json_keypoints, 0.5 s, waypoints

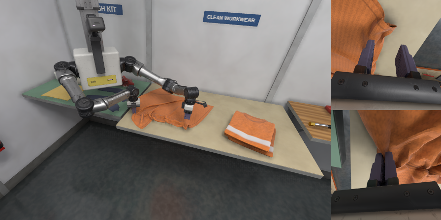R 306 176 831, 0 0 -100, 23 97 0, 4. L 607 465 918, 0 0 -100, 77 -64 0, 40. Base. Camera 1318 -72 1555, -73 38 -57, 43 90 5
{"right": {"points": [305.8, 175.6, 950.8, 303.0, 164.5, 830.7, 308.5, 187.5, 830.8]}, "left": {"points": [607.6, 464.8, 1038.5, 630.6, 445.7, 918.4, 584.3, 484.2, 918.5]}, "base": [0.0, 0.0, 0.000]}

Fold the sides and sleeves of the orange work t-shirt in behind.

{"right": {"points": [305.8, 175.4, 951.7, 303.5, 166.2, 831.7, 308.2, 185.7, 831.8]}, "left": {"points": [607.5, 465.0, 1039.0, 630.6, 446.0, 918.9, 584.3, 484.5, 919.1]}, "base": [0.0, 0.1, 0.000]}
